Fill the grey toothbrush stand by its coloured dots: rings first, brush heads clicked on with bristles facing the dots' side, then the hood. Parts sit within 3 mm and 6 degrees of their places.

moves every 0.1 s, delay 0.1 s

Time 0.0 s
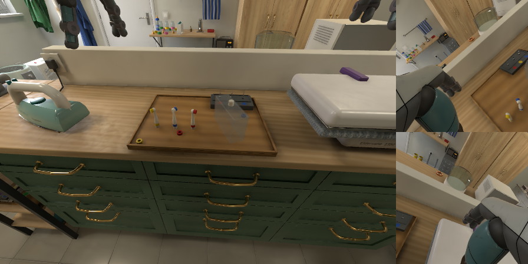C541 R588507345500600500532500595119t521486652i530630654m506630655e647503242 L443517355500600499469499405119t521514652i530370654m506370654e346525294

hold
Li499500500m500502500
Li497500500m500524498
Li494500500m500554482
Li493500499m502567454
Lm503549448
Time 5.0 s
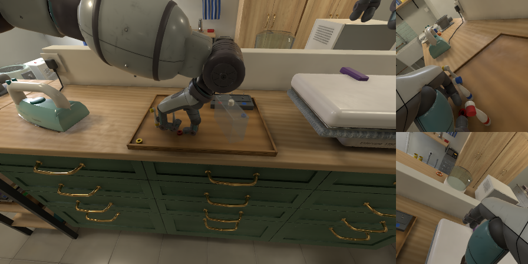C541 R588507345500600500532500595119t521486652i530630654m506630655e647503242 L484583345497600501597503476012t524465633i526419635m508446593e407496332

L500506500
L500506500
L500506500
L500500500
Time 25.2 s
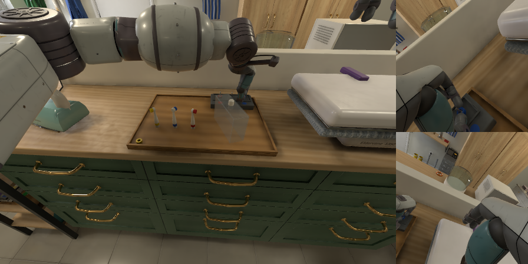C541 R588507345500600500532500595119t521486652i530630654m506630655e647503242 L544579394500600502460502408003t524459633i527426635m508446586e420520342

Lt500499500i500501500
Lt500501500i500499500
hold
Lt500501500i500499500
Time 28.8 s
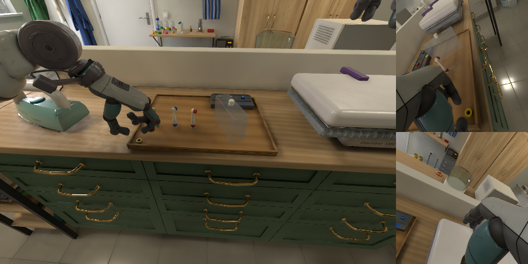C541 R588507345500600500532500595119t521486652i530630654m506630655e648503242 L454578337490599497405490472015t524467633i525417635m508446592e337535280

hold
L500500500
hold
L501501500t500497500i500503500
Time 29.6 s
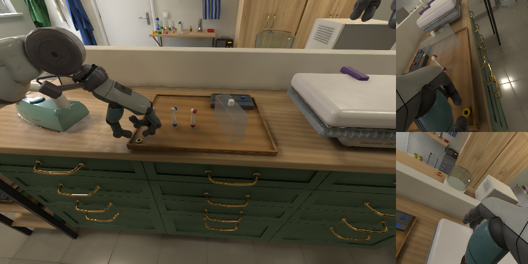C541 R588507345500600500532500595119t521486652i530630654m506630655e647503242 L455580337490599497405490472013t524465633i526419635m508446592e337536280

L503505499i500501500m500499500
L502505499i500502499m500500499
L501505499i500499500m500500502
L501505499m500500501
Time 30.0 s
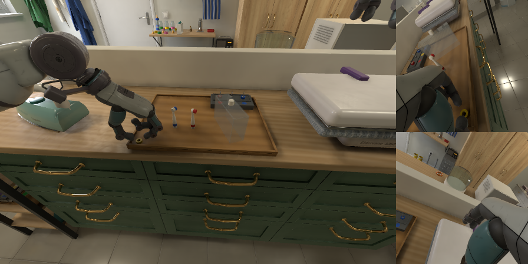C541 R588507345500600500532500595119t521486652i530630654m506630655e647503242 L456582337490599497405490472011t524464633i526420635m508446592e337536281

L501506500
L500506500
L500506500
L500500500
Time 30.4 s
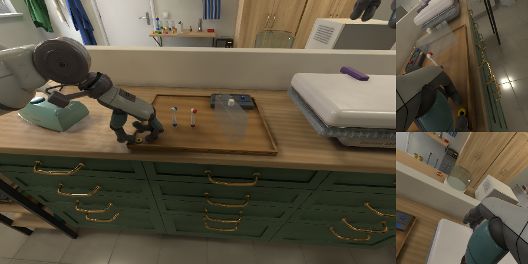C541 R588507345500600500532500595119t521486652i530630654m506630655e647503242 L456584337490599497405490472011t524464633i526419635m508446593e337536281

Lt500501501
hold
hold
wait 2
L500501500
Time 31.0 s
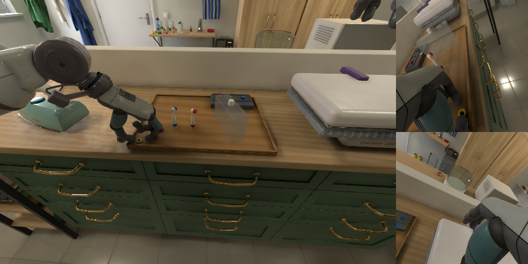C541 R588507345500600500532500595119t521486652i530630654m506630655e647503242 L456584337490599497405490472011t524464633i526419635m508446593e337536281

L500502500t500499500i500502500
Lt500496500i500505500
hold
Li501505500
Li501505500
Lt500498500
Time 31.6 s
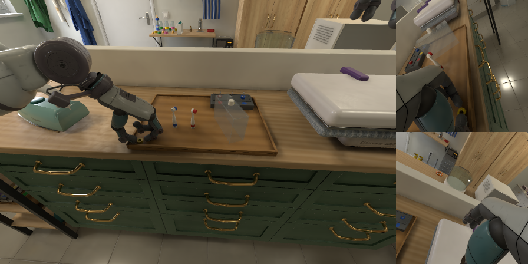C541 R588507345500600500532500595119t521486652i530630654m506630655e647503242 L457584337490599497405490472006t524461633i526423635m508446593e337536281

Lt500497500i500505500
L499501500t500497500i500505500
Lt500500499i500501499m500500499
Li500501499m500500497
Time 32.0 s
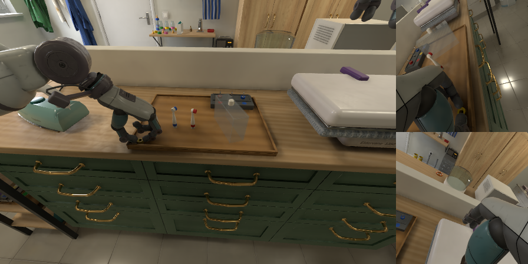C541 R588507345500600500532500595119t521486652i530630654m506630655e647503242 L457584337490599497405490472002t524459633i527427636m508446593e337536281

Lm500501496
Lt500498500i500503500m500500496
Lm500500496
hold
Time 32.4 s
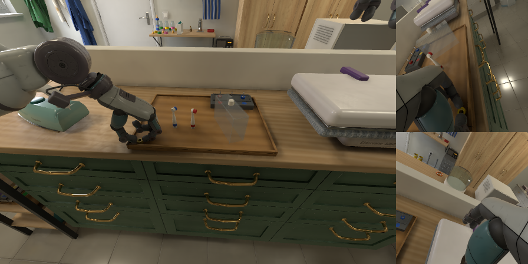C541 R588507345500600500532500595119t521486652i530630654m506630655e647503242 L456584337490599497405490472003t524460633i527427635m509446589e337536281

Lm500500498
Li500502499
L499499500
L499494500
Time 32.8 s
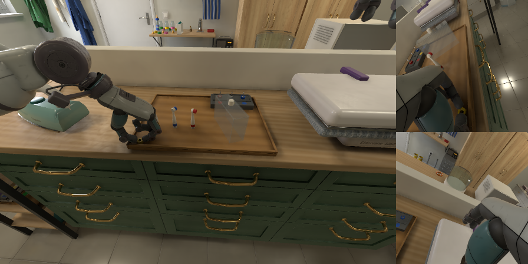C541 R588507345500600500532500595119t521486652i530630654m506630655e647503242 L456584337490599497405490472002t524459633i527428636m509446586e337536281

L500489500
L501486500
L501488500t500497499i500503499
hold
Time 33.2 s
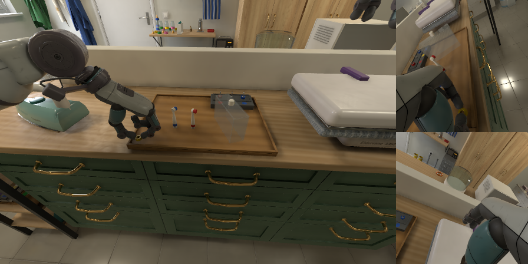C541 R588507345500600500532500595119t521486652i530630654m506630655e647503242 L456580337490599497405490472002t524459633i527428636m509446586e337536281

hold
hold
L500489501500497500500
L503477502500494500500
L510465508500491500500
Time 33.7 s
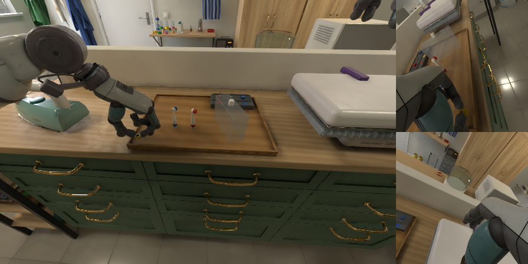C541 R588507345500600500532500595119t521486652i530630654m506630655e647503242 L456578337490599497405490471002t524459633i527428636m509446586e337535282

L519462515499488500500
L530468524499482500500
L538479529500478500500e529482541
L542489533500478500500e533481543
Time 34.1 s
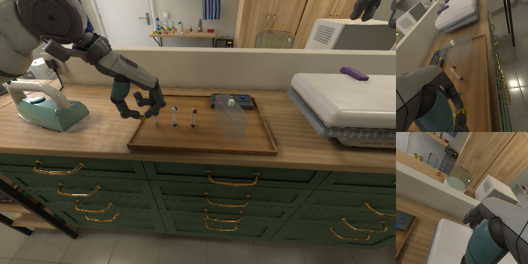C541 R588507345500600500532500595119t521486652i530630654m506630655e648503242 L463564342491599494411489455002t524459633i527428636m509446586e343532291

L544494534501480500500e537481543
L544499534501482500500
L544501534501483500500
L544501535501484500500
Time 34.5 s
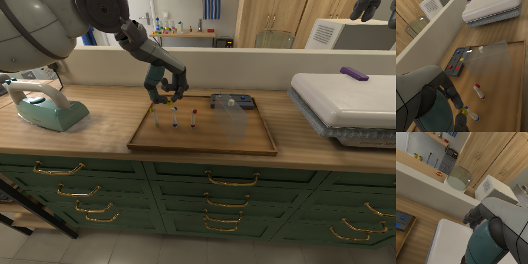C541 R588507345500600500532500595119t521486652i530630654m506630655e647503242 L480561356492599492428489432002t524459633i527428636m509446586e358524309

L544501535501484500500e546488536
L544501534501484500500e548486533
L544501534501484500500e549489531
L544501534501484500500e551491529
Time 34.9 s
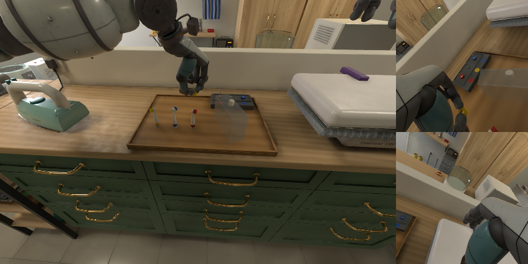C541 R588507345500600500532500595119t521486652i530630654m506630655e647503242 L498561369494599490445488417002t524459633i527428636m509446586e376520323

L544501535501483500500e552489526
L544503535501480500500e554491524
L544504534501477500500e558491522
L542511532501480500500e555497519
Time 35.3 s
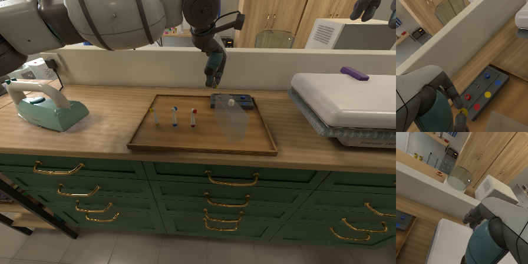C541 R588507345500600500532500595119t521486652i530630654m506630655e647503242 L516561383497599489467488406002t524459633i527428636m509446586e397516334

L538516529502485500500e549500515
L525521521502489501500
L513522511501492500500
L503516505501495500500
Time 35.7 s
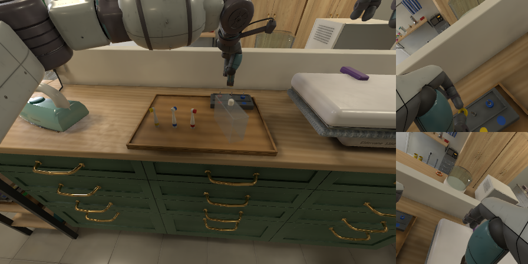C541 R588507345500600500532500595119t521486652i530630654m506630655e647503242 L530565394499599488488488401002t524459633i527428636m509446586e417515340

hold
hold
hold
hold
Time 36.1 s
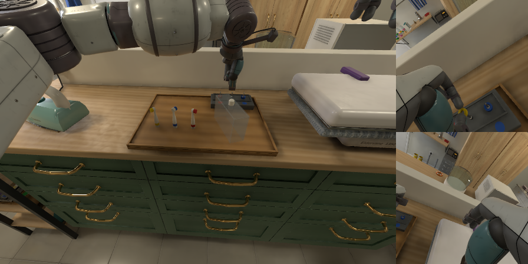C541 R588507345500600500532500595119t521486652i530630654m506630655e647503242 L532570395499599489494489401002t524459633i527428636m509446586e419517341

L500502500
L501504500500501500500
L501506499
L501506499
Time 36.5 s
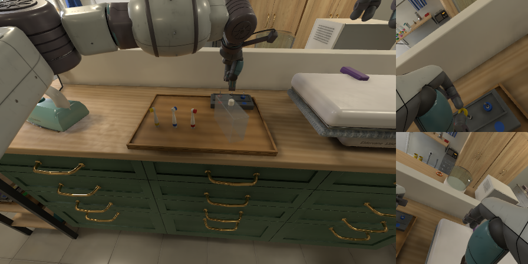C541 R588507345500600500532500595119t521486652i530630654m506630655e647503242 L532570395499599489494489401002t524459633i527428636m509446586e419517341

L501506500
L500506500
L500506500
L500506500
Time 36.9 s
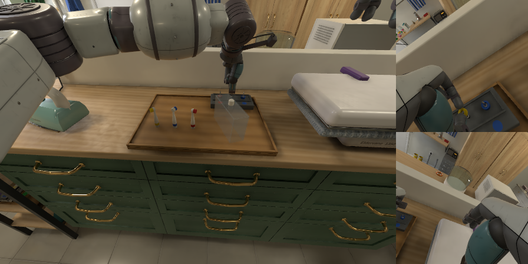C541 R588507345500600500532500595119t521486652i530630654m506630655e647503242 L532573395499599489493489401002t524459633i527428636m509446586e419518342

L500506500
L500506500
L500506500
L500506500e501498500
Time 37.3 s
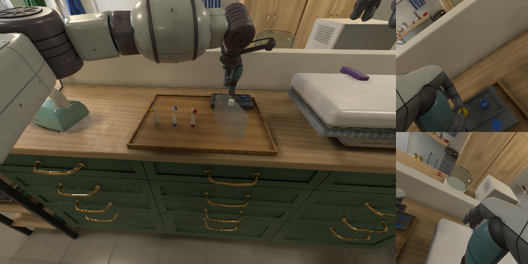C541 R588507345500600500532500595119t521486652i530630654m506630655e647503242 L532575395499599489493489401002t524459633i527428636m509446586e419520342

L500507500e500500500
L500506501e500500500
L500507501e501504501
hold
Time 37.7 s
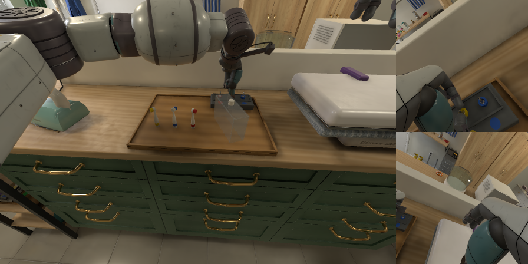C541 R588507345500600500532500595119t521486652i530630654m506630655e647503242 L532578395499599489493489401002t524459633i527429635m509446586e419520342

L500502500t502497499i500501499
L500500500
hold
hold
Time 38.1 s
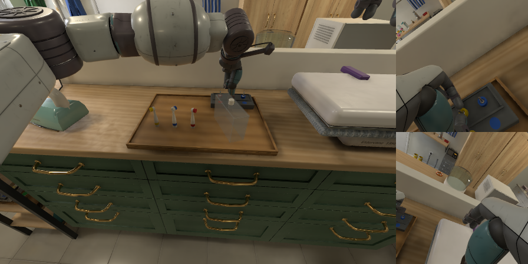C541 R588506344500600500532500595119t521486652i530630654m506630655e647503242 L532578395499599490493490401002t524460634i527429635m509446586e419520342

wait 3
Lt500498499i500501500
Lt500499500i500501500
Lt500501500i500499500
hold
Lt500502500i500498500
Lt500503500i499497500m500500501
Lt500505500i499493500
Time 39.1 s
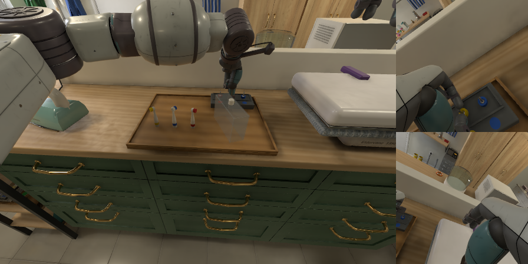C541 R588506344500600500532500595119t521486652i530630654m506630655e647503242 L532578395499599489493489401004t524461634i527428635m509446586e419520342

Lt500503499i499491500m500500503
Lt500500499i499492501
Lt500499500i499493502m500500505
L500498501t500502500i499490501
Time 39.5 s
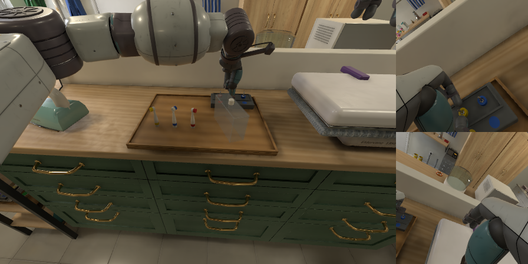C541 R588506345500600500532500595119t521486652i530630654m506630655e647503242 L532577395499599490493490401009t524464633i526422634m509446589e419520342

L500491501t500506501i498488501
L500482501t500509500i498487500
L500476500i499496500m500500501
L500478499i500502500
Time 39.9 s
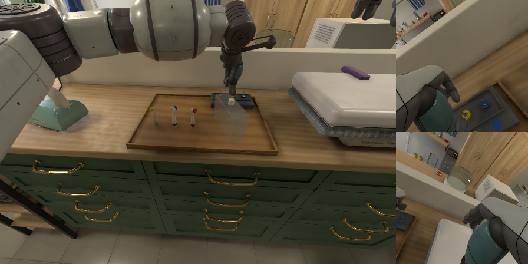C541 R588506344500600500532500595119t521486652i530630654m506630655e647503242 L532573395499599489493489401023t524470633i524407635m509446592e419518341

L500487499t500501500
L500496500
hold
hold
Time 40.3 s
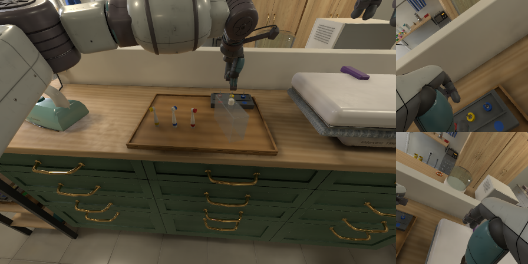C541 R588506345500600500532500595119t521486652i530630654m506630655e647503242 L532568395499599490493489401024t524473633i525411635m509446593e419516341

hold
Lt500501503i499497505
Lt500510513i497486515
Lt500526519i497471518
Lt501536515i498468511
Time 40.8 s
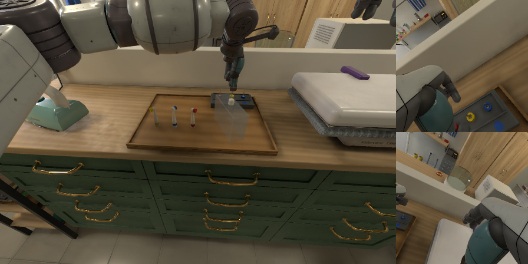C541 R588506344500600500532500595119t521486652i530630654m506630655e647503242 L532568395499599489493489401034t524478642i522401647m509446593e419516341

Lt498529506i500476502
hold
Lt497507498
hold
